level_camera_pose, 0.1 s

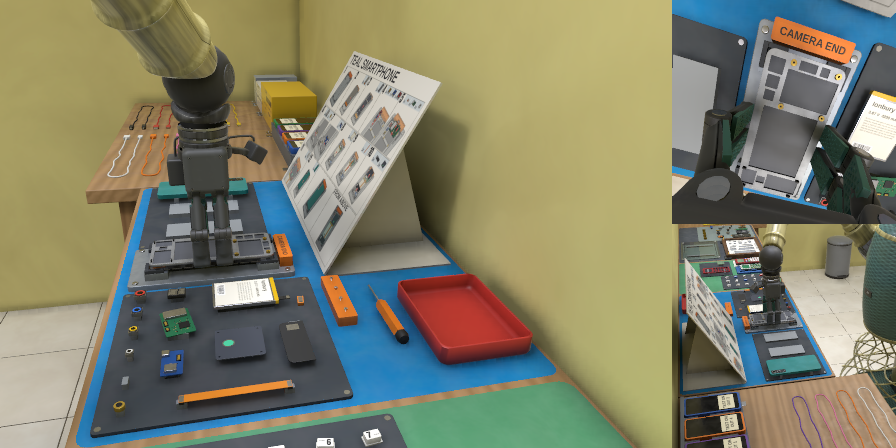R -171 326 690, 0 100 2, 23 2 -97, 80. Camera 359, 1 39 92, 100 -2 0
R457581423500600502523502403080

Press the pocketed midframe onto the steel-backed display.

R457582423500600502523502403071
